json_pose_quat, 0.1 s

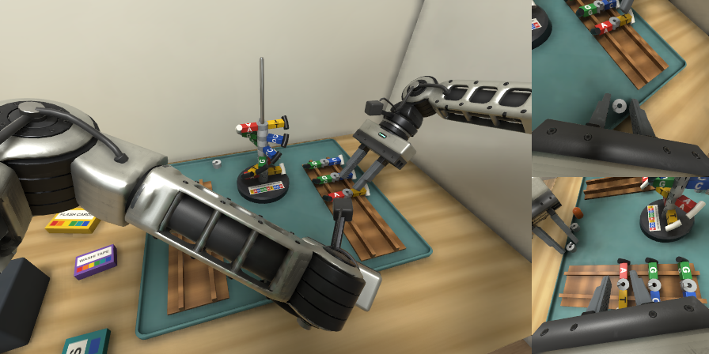R 467 -284 73, -17 62 -76, 96 27 0, 34. L 310 -190 32, 46 -45 -77, -70 -71 0, 34. Base. Head -12 42. Camera 122 -17 429, 73 -16 -66, -21 -98 0
{"right": {"position": [0.467, -0.284, 0.073], "rotation": [0.274, -0.569, -0.747, -0.207], "gripper": 0.034}, "left": {"position": [0.310, -0.190, 0.032], "rotation": [0.131, 0.869, -0.358, 0.317], "gripper": 0.034}, "base": [0.000, 0.000, 0.000], "head": [-0.210, 0.726]}

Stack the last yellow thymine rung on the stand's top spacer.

{"left": {"position": [0.309, -0.190, 0.031], "rotation": [0.131, 0.868, -0.359, 0.316], "gripper": 0.000}}
